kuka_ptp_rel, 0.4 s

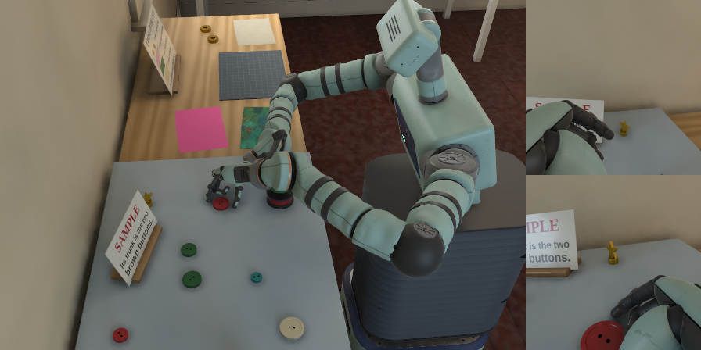R joints 80 36 -64 102 38 -74 152, 627 60 11, 30 73 -62, 93 -38 0, 39, tips 13 4 105, 13 74 106, 5 37 62. L joints 106 86 -76 116 93 -40 99, 592 141 182, 8 -74 -67, -99 -11 0, 47, tips 13 2 105, 12 -80 105, 5 -36 62. Torso joints 118. Base. Camera 579 1052 994, -4 -74 -67, -100 7 -1

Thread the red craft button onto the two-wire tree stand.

R: GRIP(22.3)
R: SET_thumb({thumb_x 0.2, thumb_y 12.2, thumb_z 0.0})
R: SET_index({index_x 0.0, index_y -12.3, index_z 0.0})
L: GRIP(47.5)
